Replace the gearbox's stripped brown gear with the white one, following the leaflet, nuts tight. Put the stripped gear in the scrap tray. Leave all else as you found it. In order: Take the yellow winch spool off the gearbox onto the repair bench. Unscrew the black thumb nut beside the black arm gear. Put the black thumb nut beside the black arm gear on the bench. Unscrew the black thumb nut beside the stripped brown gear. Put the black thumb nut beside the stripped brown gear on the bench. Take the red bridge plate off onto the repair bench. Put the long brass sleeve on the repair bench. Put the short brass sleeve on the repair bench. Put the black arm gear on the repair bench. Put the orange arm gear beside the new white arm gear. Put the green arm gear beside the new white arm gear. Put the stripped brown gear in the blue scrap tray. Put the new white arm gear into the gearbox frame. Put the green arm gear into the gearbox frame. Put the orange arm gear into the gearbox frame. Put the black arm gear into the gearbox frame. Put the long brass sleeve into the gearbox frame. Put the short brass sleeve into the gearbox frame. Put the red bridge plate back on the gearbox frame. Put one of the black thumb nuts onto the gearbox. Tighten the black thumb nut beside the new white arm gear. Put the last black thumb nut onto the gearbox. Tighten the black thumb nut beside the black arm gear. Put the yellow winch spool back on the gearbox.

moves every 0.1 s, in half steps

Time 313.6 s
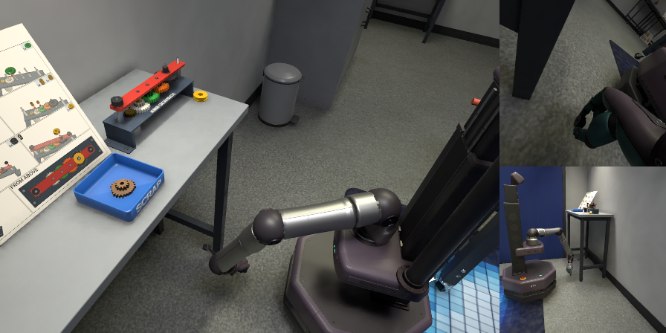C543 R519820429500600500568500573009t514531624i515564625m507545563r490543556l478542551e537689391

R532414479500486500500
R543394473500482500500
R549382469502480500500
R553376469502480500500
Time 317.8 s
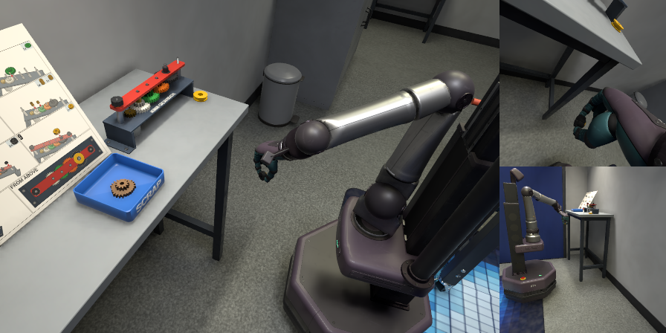C543 R528661416500600500440500580009t514531624i515564625m507545563r490543556l478542551e630589420

R504440497e494444491
R502444498e494444491
R502446498e492444489
R502446498e492444489
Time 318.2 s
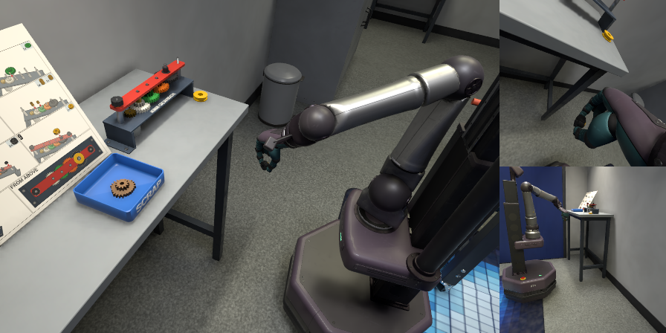C543 R528652416500600500440500580009t514531624i515564625m507545563r490543556l478542551e631580420

R502446498e492444489
R502448498e492444489
R502448498e492444489
R504448497e492444489
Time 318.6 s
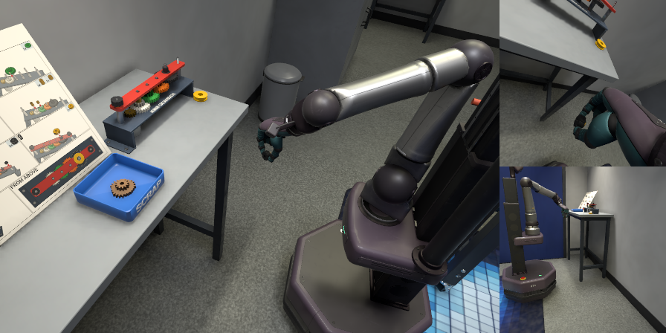C543 R528642416500600500440500580009t514531624i515564625m507545563r490543556l478542551e631571420

R504450497e492444489
R504448497e492444489
R502448498e491444488
R502450498e491444488
